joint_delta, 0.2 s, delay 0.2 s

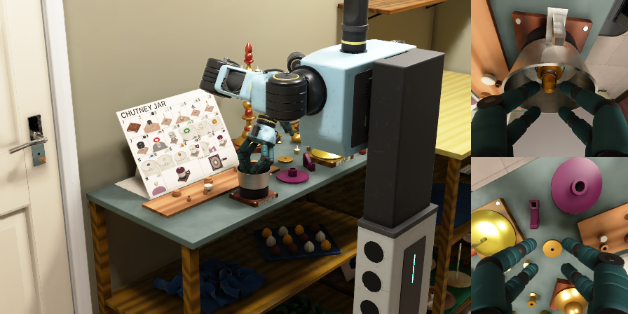R joints 49 59 -54 108 -109 95 154, 452 -281 130, 0 0 -100, 38 92 0, 30, tips 18 -23 131, 19 23 131, -19 23 131, -19 -23 132. L joints 90 -6 -115 80 -85 96 -89, 380 13 98, -4 50 -86, -100 -9 0, 23, tips 19 20 131, 19 -19 131, -19 -19 131, -19 20 131. Torso joints 738. Base. Camera -919 1446 887, 64 -67 -36, -73 -69 -1

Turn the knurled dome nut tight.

R500501500500500500500501t500500500i500500500m500500500r500500500 L482509516455545513589501t500500500i500500500m500500501r500500500
